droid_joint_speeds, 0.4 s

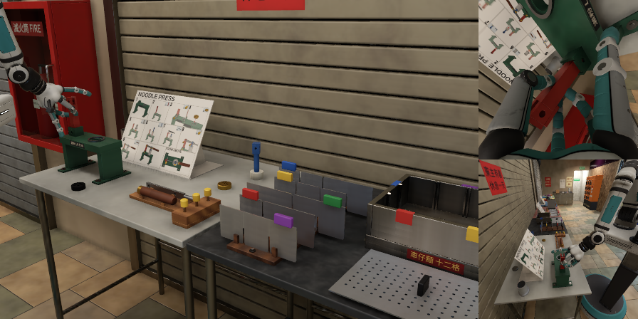R joints -83 27 129 -123 28 63, 229 529 225, 47 53 -70, -74 67 1, 23, tips 0 -22 146, 96 -31 143, 10 15 146, -11 15 146, -89 -29 145. Torso joints 815. Base. Camera 832 -1269 615, 1 95 -31, 100 -2 -2

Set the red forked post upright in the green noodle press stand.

[0.00, 0.00, 0.00, 0.00, 0.00, 0.00, 0.83, 0.000, -0.029, 0.011, -0.001, 0.000, 0.003, 0.002, 0.017, 0.006, -0.003, 0.019, 0.006, 0.000, 0.000, 0.000, 0.000, 0.000, 0.000, 0.000]
